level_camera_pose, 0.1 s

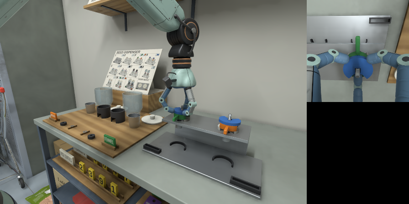R 92 175 496, 2 100 -4, -41 4 91, 37, tips 0 -26 132, 23 13 132, -24 14 132. Base. Camera 311, 0 26 96, 100 0 0
R523544374502600496459504591037t500500500i500500500m500500500 B500500500

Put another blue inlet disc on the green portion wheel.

R523544374502600496459504591023t500502499i497499499m503498499
